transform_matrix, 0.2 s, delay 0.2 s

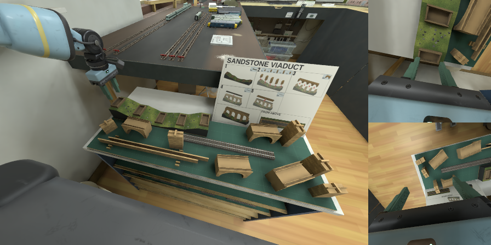R 429 -345 336, 0 0 -100, 0 100 0, 110. L 576 451 136, 0 0 -100, -100 0 0, 48. Base. Head 14 49. Camera 195 19 475, 64 16 -75, 24 -97 0
right matrix: -1.000 0.001 0.001 0.429 0.001 1.000 0.000 -0.345 -0.001 0.000 -1.000 0.336; gripper: 0.110
left matrix: -0.004 -1.000 -0.002 0.576 -1.000 0.004 0.001 0.451 -0.001 0.002 -1.000 0.136; gripper: 0.048
base: 0.000 0.000 0.000
head: 0.245 0.853

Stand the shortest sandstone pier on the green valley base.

left matrix: -0.083 -0.997 -0.001 0.545 -0.997 0.083 0.003 0.449 -0.003 0.001 -1.000 0.134; gripper: 0.071
